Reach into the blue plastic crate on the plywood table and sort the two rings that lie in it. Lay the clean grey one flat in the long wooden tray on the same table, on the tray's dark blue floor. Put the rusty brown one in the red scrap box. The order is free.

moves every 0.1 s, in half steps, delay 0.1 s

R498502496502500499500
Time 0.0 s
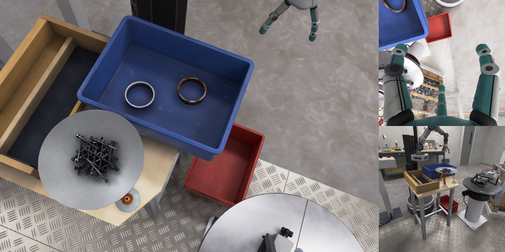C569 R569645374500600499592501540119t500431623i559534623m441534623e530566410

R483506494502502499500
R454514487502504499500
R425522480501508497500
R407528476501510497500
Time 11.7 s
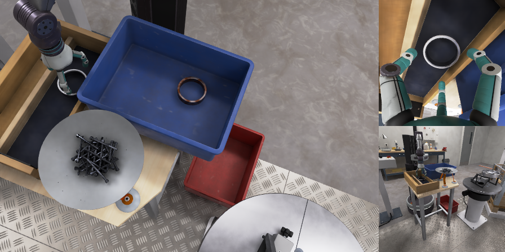C569 R427693361500600500593500464095t500446624i547527624m453527624e454598389

R519426497m489506499
R538420495500498500500
R562428493500496500500
R583444493502492499500
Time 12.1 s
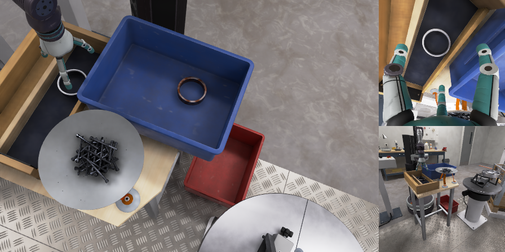C569 R435675360499600499594500465119t500431623i560535623m441534623e463583393

R596462493502490499500
R603474492502492499500
R605484492502492499500
R605492492502490499500
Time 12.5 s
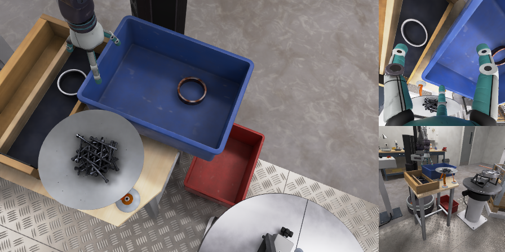C569 R454669359499600499595500470119t500431623i560535623m441534623e473575394

R606498494502490499500
R608504493502490499500
R607508491502490499500
R605514492502492499500
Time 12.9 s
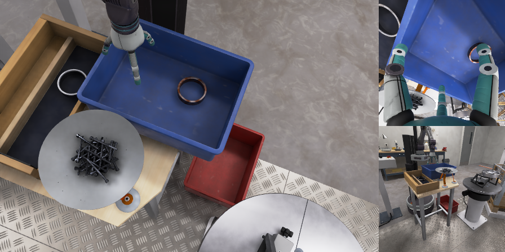C569 R477668359500600500597500477119t500431623i560535623m441534623e486570395

R605522492500492500500
R603530492500490500500
R596544493502490499500
R589558492502490499500
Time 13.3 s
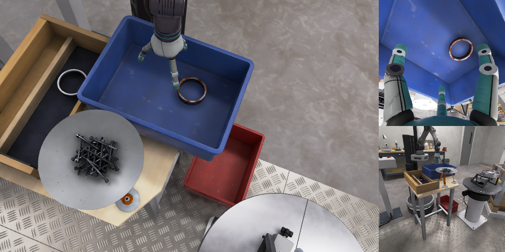C569 R499672358499600500599501484119t500431623i560535623m441534623e498570392

R573574492499492498500
R555584492499494498500
R534582495
R516572496
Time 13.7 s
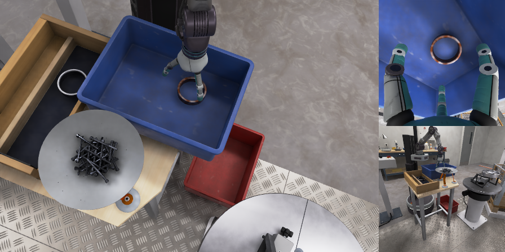C569 R513688357499600500599501489119t500431623i560535623m441534623e508579383

R505554497
R501538497
R499520498
hold
